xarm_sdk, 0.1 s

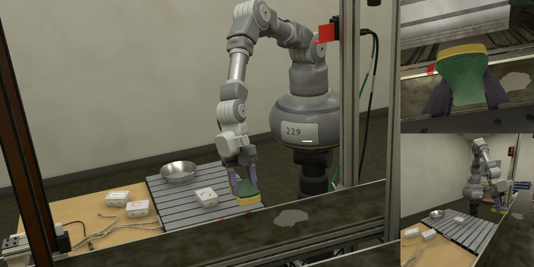R 645 5 198, 21 19 -96, -70 71 -1, 47. Camera 1720 556 853, -79 -50 -36, -49 86 -11
arm.set_servo_cartesian([645.2, 4.5, 197.9, -179.6, 16.4, -135.1])
arm.set_gripper_position(423)

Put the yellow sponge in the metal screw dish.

arm.set_servo_cartesian([605.1, -52.8, 194.4, -179.9, 16.1, -135.1])
arm.set_gripper_position(404)
